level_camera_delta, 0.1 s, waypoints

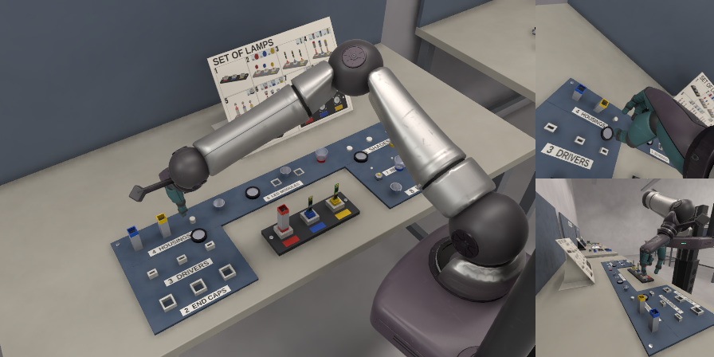R -231 821 753, 1 100 3, -50 -2 87, 19, tips 15 23 125, 15 71 125, 6 43 74, -10 40 66, -22 39 59. Camera 962, -2 70 71, 100 3 0

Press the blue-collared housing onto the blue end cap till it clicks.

R391538490501501501501t500500500i500500500m500500500r500500499l500500500
